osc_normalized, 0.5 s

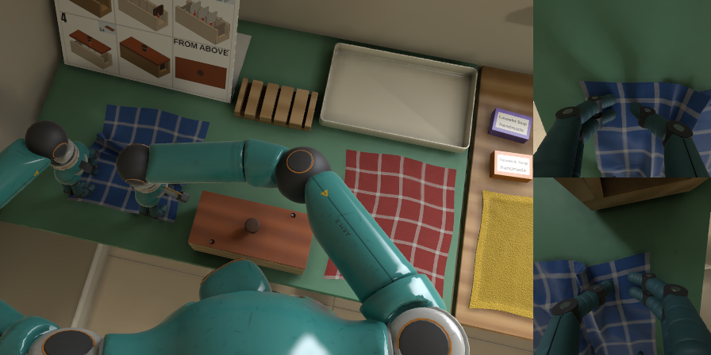R 386 188 17, 1 1 -100, -92 40 -1, 19, tips 0 -20 146, 12 16 146, -12 17 146. L 443 352 17, 1 1 -100, 92 -39 1, 18, tips 0 19 146, 12 -16 146, -12 -16 146. Base. Camera 62 -33 1121, 31 -1 -95, -6 -100 -1

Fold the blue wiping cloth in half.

[-0.136, 0.060, 0.007, -0.003, -0.002, 0.008, 0.75, 0.000, 0.007, -0.008, 0.000, -0.009, 0.000, 0.000, -0.009, -0.001, -0.138, 0.063, -0.003, 0.000, 0.000, 0.000, 0.90, 0.000, -0.011, 0.001, 0.000, 0.000, 0.000, 0.000, 0.000, 0.000, 0.000, 0.000, 0.000]
